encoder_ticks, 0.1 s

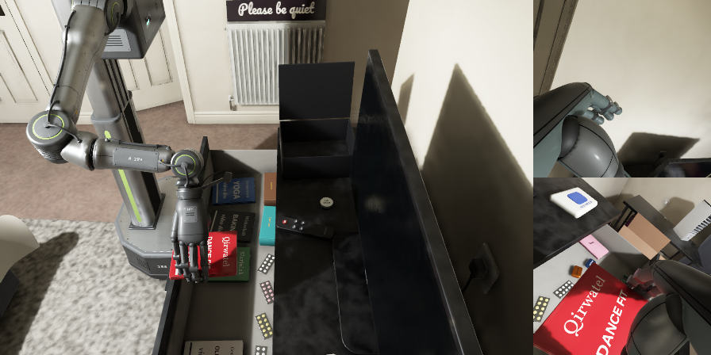R joints -10 70 93 33 -80 91, 408 -793 1018, 0 0 -100, 8 -100 0, 114, tips 18 -18 144, 25 130 145, 4 130 145, -15 129 143, -34 122 123. L joints 89 27 85 61 -94 77, 703 61 1725, 2 -89 -45, -100 -1 -3, 114, tips 18 13 147, 25 -124 148, 5 -125 149, -15 -125 145, -33 -123 122. Torso joints 914. Camera 622 -1408 1898, -5 71 -70, 100 3 -3
1940,2839,3105,2419,1133,3083,114,18,-18,144,25,130,145,4,130,145,-15,129,143,-34,122,123,3059,2355,3019,2737,977,2927,114,18,13,147,25,-124,148,5,-125,149,-15,-125,145,-33,-123,122,914

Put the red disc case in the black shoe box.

1939,2837,3116,2407,1133,3086,114,16,2,148,25,114,150,4,126,147,-15,122,145,-34,122,123,3059,2355,3019,2737,977,2927,114,18,13,147,25,-124,148,5,-125,149,-15,-125,145,-33,-123,122,914
